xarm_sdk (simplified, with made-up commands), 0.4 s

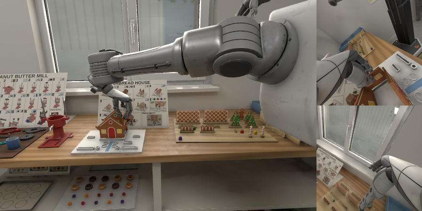R 539 -54 1395, 17 28 -94, 98 4 19, 104, tips 9 -10 133, 25 112 135, 7 113 135, -11 113 131. L 611 512 970, 1 -6 -100, 21 98 -6, 2, tips 17 -40 134, 26 -59 135, 7 -58 136, -11 -46 60. Base. Camera -309 477 1281, 95 -15 -27, -16 -99 -2
right.set_servo_cartesian([539.4, -53.5, 1394.9, 168.5, -15.4, 95.5])
right.set_gripper_position(850)
right.move_thumb(8.8, -10.0, 133.1)
right.move_index(24.9, 112.2, 134.9)
right.move_middle(6.5, 112.7, 135.3)
right.move_ring(-11.4, 113.1, 131.3)
left.set_servo_cartesian([610.8, 511.6, 970.0, -176.6, 1.6, 167.7])
left.set_gripper_position(18)
left.move_thumb(16.8, -39.7, 134.2)
left.move_index(25.9, -58.6, 135.5)
left.move_middle(6.7, -57.6, 135.9)
left.move_ring(-11.2, -46.5, 60.2)
base.move(0.0, 0.0, 0.0)

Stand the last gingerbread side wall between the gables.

right.set_servo_cartesian([538.7, -53.1, 1395.2, 168.4, -15.4, 95.5])
left.set_servo_cartesian([610.6, 512.1, 954.3, -176.9, 2.0, 167.8])
left.set_gripper_position(0)
left.move_thumb(12.8, -53.7, 129.2)
left.move_index(24.7, -52.5, 133.4)
left.move_middle(6.3, -50.5, 132.6)
left.move_ring(-11.1, -45.9, 60.3)
base.move(0.2, -0.2, 0.0)
